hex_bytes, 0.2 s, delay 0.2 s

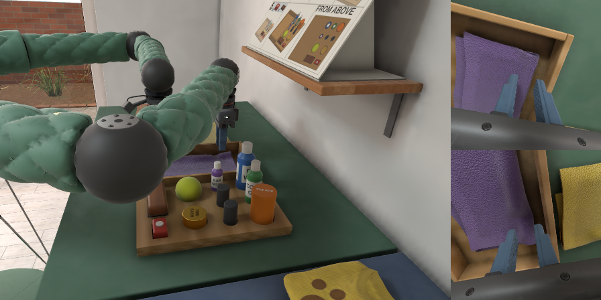R 3 396 850, 0 100 0, -25 0 97, 24. L -167 396 807, 0 100 0, -26 0 97, 24. Base. Camera 460, 2 44 90, 100 -4 0

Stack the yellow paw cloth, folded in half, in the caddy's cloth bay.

7FF8047F8800800800C7D8048047F9800800800C88800800800
